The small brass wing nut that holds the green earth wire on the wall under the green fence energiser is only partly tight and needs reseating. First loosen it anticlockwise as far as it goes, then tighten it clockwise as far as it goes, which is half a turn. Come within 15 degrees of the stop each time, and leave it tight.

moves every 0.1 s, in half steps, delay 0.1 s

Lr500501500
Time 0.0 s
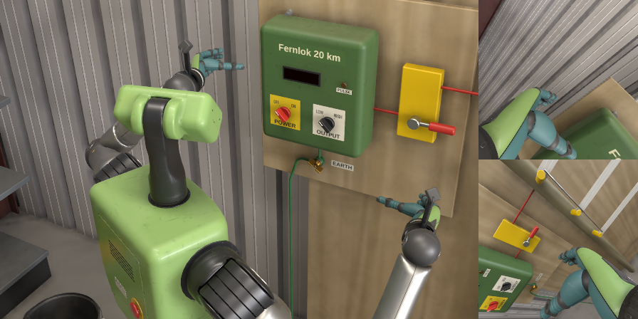C532 R582729560457513589587530538096t515488623i521606624m504606625r487607622l472604602e541781467 L483686665586512550550498414096t515512623i521394624m504394625r487393622l472396602e397740636

L501506503505502504500t500494501i500506501m500506500r500506500l500504502
L500518506511504510500t500489501i500511501m500512500r500512500l500509504
L498530512519506519500t500489501i500512501m500512500r500512500
L499538516525508527500t500488500i500512500m500512500r500512500
L498552518532508536500t500488500i500511500m500512500r500512500l501505503
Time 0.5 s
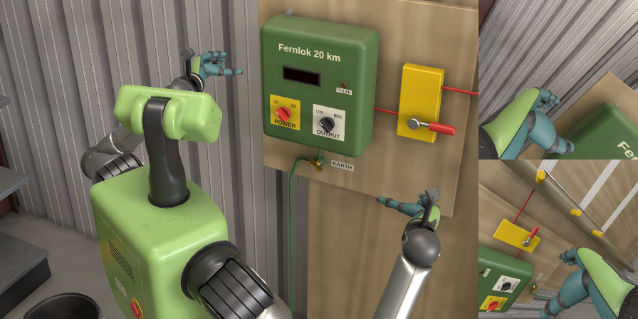C532 R582729560457513589587530538096t515488623i521606624m504606625r487607622l472604602e541781468 L483690667586516548546513412079t515501624i521407626m504406625r488406622l472404606e394744633

L496566518539508542500t500488500i500511500m500512500r500512500l501510503
L499576508544508544500t500488500i500511500m500512500r500512500l500515502
L504582495547506543500t500489500i500511500m500512500r500512500l500515501e448542434
L504588480550504540500t500490500i500512500m500512500r500512500l500512500e450542427
L504592468553504538500t500491500i500512500m500512500r500512500l500513500e460550417
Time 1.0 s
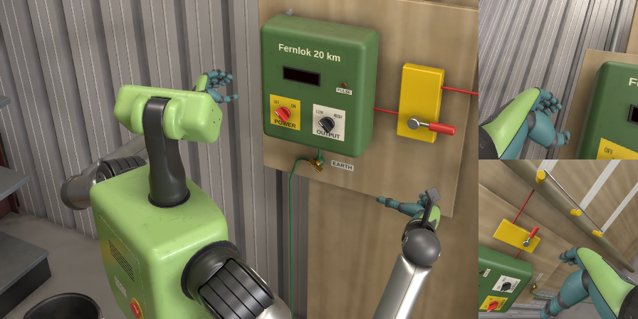C532 R582729560457513589587530538096t515488623i521606624m504606625r487607622l472604602e541781467 L483710669580531552526560425042t515482624i521425626m504425625r488425622l472422609e381757618

L507596454553504537500t500491500i500506500m500505500r500505500l500505500e468556407
L509598448553504537500t500498500m500502500r500504500l500505500e476558399
L513602447554504535500t501492498i500507498m500503499l500503500e493564392
L523606449552506534500t500498500i500502500m500503500e516574381
L529592457541506528500t500496499i500503499m500501499
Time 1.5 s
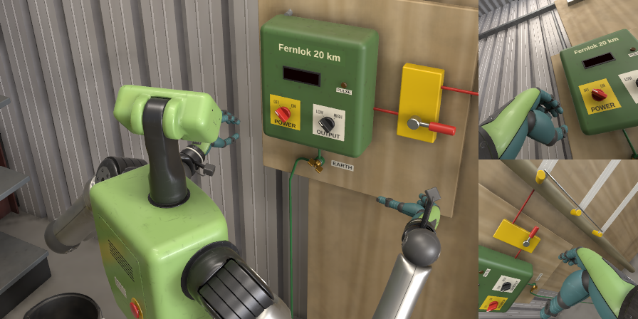C532 R582729560457513589587530538096t515488623i521606624m504606625r487607622l472604602e541781467 L485737657570528565496593464021t516472624i521437625m504435625r488435622l472433609e374772592

L528566471527502520500t501488497i500505499m500503499
L525546483521502513500t500499500i500501500m500501500e553548429
L523544487519502513500t500496499i500502500m500502500e532524462
L528552486518500515500t499506502i500496501m500499501e493494515
L550564483528498518500
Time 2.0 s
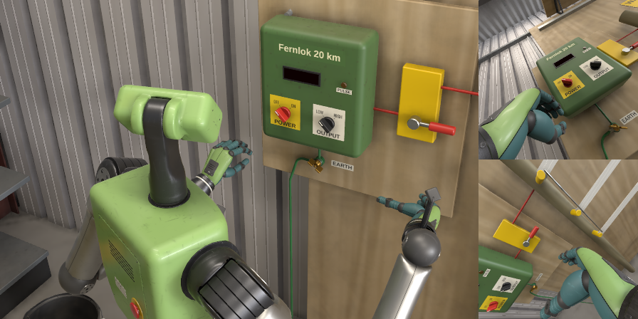C532 R582729560457513589588530538096t515488623i521606624m504606625r487607622l472604602e541781468 L493756650566524571477597489013t516466623i521439625m504437625r488435622l472433609e384786572

L574576480537496521500
L594568483540496520500m500499500
L607556489541496518500e581524548
L604536498535496514500
L590520502530496512500
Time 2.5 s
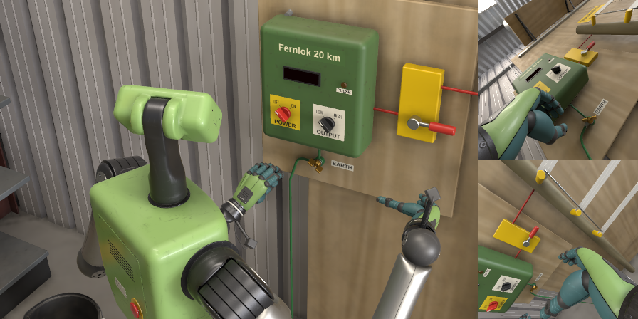C532 R582729560457513589588530538096t515488623i521606624m504606625r487607622l472604602e541781467 L515771648560510579461591518019t515470624i521436625m504436625r488435622l472433609e394787585

L571508509524496510500
L555502512518498508500
L537498510511498506500
L520498509505498504500
L509500505504500501500
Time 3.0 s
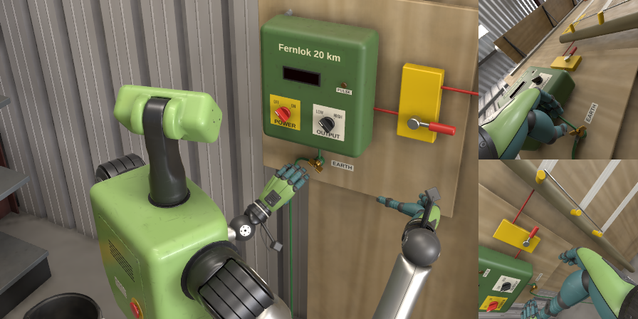C532 R582729560457513589588530538096t515488623i521606624m504606625r487607622l472604602e541781468 L530772650557500582454583531020t515470624i521436625m504436625r488435622l472433609e410789593

L502500501
hold
hold
L507502517
L516504535
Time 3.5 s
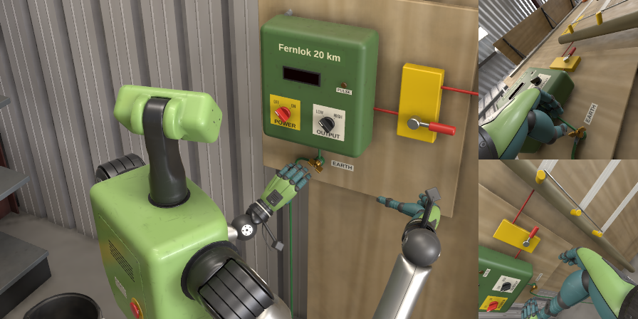C532 R582729560457513589588530538096t515488623i521606624m504606625r487607622l472604602e541781467 L531772651557500582454583532020t515470624i521436625m504436625r488435622l472433609e411789594

L525506551e533492528
L527506557499498502500e539490530
L527506557e535486533
L522506549t500497500i500502500m500503500r500503500l500503500
L514504534t500495500i500505500m500505500r500505500l500505500
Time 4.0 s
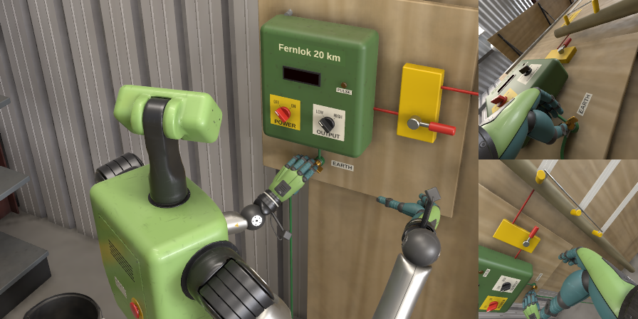C532 R582729560457513589588530538096t515488623i521606624m504606625r487607622l472604602e541781467 L538774666556500583453582532019t515470624i521437625m504436625r488436622l472434609e420785604

L510502520m500505500r500505500l500505500
L506500508t500496499i500502499m500501499
L501502503498500499500t501489497i500505498m500503499
L500502500493500489500t500499500i500501500m500501500
L500500500485500476500t500495499i500503500m500502500r500505500l500504500
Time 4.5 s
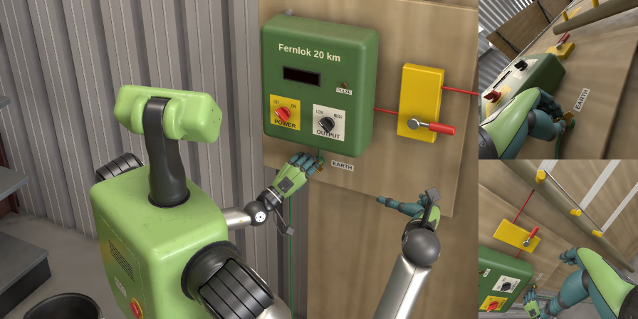C532 R582729560457513589588530538096t515488623i521606624m504606625r487607622l472604602e541781467 L539774669556500583454583531005t515462623i521442624m504441624r488441622l472439609e422784606

L500500500473500461500t501490496i499506498m500503499l500505500
L500500500462500449500t501492497i500504499m500502499e547520461
L502500501454500436500t501496499i500502500m500503499r500503500l501503500e561524451
L502500501449500426500t502497499e571520445
L503500499447498425500t503496499r500501500e571512450
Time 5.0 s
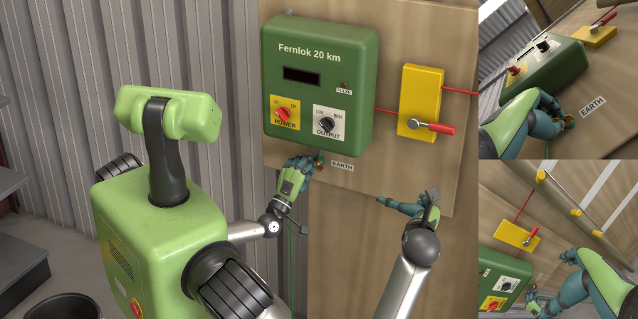C532 R582729560457513589588530538096t515488623i521606624m504606625r487607622l472604602e541781468 L539775669557500582498600501005t513462623i521444625m504441625r487446622l472444609e432788598

L503500499444500422500m500502500e564500473
L504500499444500422500t504497500i500499500e550488502
L504500499445500423500t505498500e542482518
L507500498444500422500t505499500m500502499e546486502
L507498498444500422500t504499500i500499500e546496475
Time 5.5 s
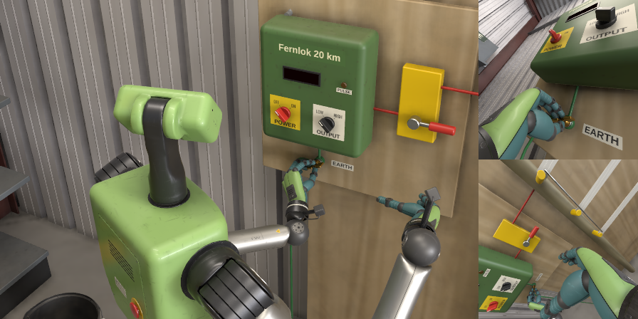C532 R582729560457513589588530538096t515488623i521606624m504606625r487607622l472604602e541781467 L539776669556499583563565458006t513463624i521444625m504441626r488447622l473445609e447788594

L507496498444500427500t503500500m500502499
L505496497449500432500i500499500m500502499
L505496497458502442500
L504494499466502451500e527502463
L504492499475500462500t499501500i500499500m500503499r500495500l500494500e532502449
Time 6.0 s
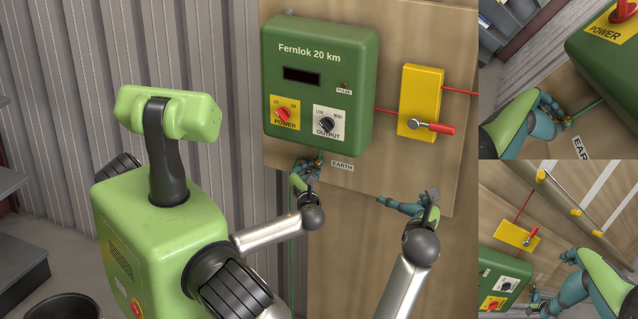C532 R582729560457513589587530538096t515488623i521606624m504606625r487607622l472604602e541781467 L540776668556500583583494444008t516464624i521442625m504439626r487446622l473445609e457788585

L504492499482500473500i500499501r500494500e531500445
L503494499490502486500m500504499r501494499e520500465
hold
Lm501506498r501499499
Lm501507498
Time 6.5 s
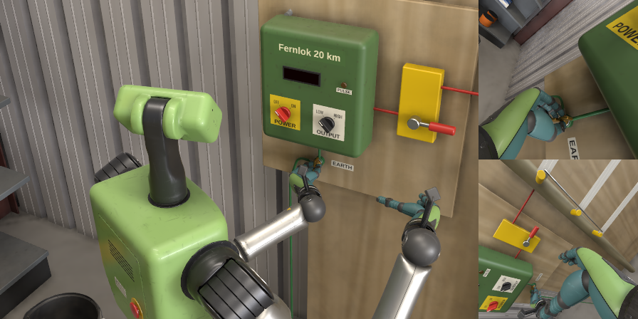C532 R582729560457513589588530538096t515488623i521606624m504606625r487607622l472604602e541781467 L540776668556501583580474446010t515465624i521441626m504438626r488438621l473439609e463788576

Lm501507497r500501499
L504496501506500506500t500505500i500495499m500502497r500496499l500495500
L504496501513500517500i500494499r500496500e486500529
L502498501523502533500m500501498r500496500e473502544
L497500501535502547500i500499500m500501498
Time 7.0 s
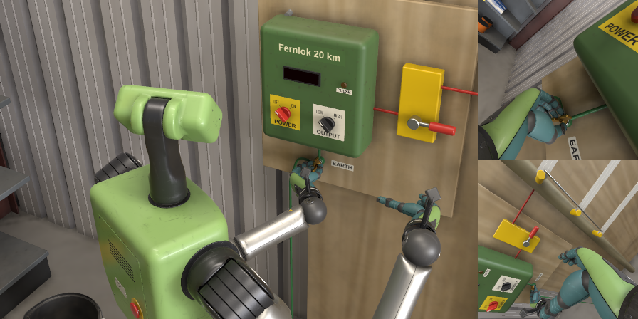C532 R582729560457513589588530538096t515488623i521606624m504606625r487607622l472604602e541781467 L540776668556500583582490444017t515470624i521436625m504439624r488434621l473434609e460788581

L497504501543500561500m500500499r500501501e462500553
L496504501549500569500m500498501r500502501e455494567
L495502503554500573500m500497502e449490572
L495500503553500575500e450488563
L497500503553500575500
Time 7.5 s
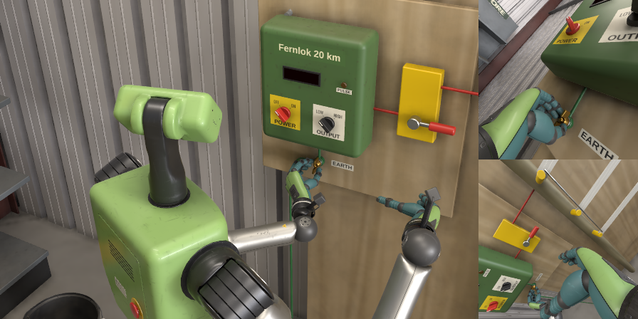C532 R582729560457513589587530538096t515488623i521606624m504606625r487607622l472604602e541781467 L539776669556500583569556453018t515470624i521437625m504437625r488436622l473434609e451787593

L497500501553500575500
L497500501553500575500
L497500501553500575500t499497499r500504500l500504500
L497500501553502575500t498493498i500503499m500501499r500505500l500505500
L497498501551502574500t499490497i500504499m500502499
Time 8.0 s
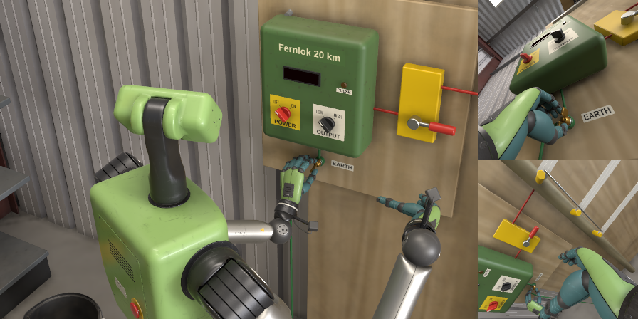C532 R582729560457513589587530538096t515488623i521606624m504606625r487607622l472604602e541781467 L539775669556500583502600499018t517469624i521436625m504437625r488439622l472437609e432781611

L498498499551500574500t499490498i500504499
L498498499552500572500i500504499m500502500
L501496498551502574500t499495499m500501500
L501496498553502576500t499498499r500501500l500501500
L501498498550502571500t499501500i500502500
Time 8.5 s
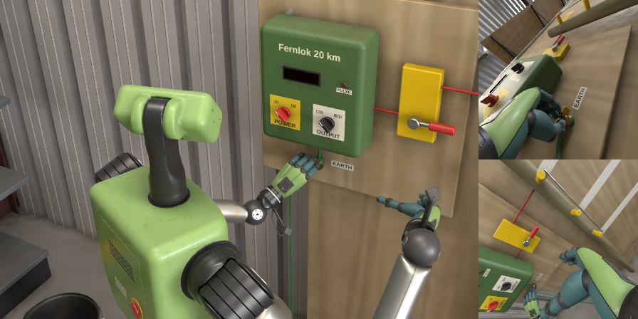C532 R582729560457513589587530538096t515488623i521606624m504606625r487607622l472604602e541781467 L539774669555500583443573538010t516463623i521438625m504439624r488441622l473439609e419772621

L501500498544502563500t499502501i500501500m500500501r500501500
L501500498538502557500t500503501e477482511
L503500499534502549500t500502501i500501500m500499501e486484510
L503500499529502541500t500505501i500500501m500498500r500494500l500494500e493472521
L503498499526502536500
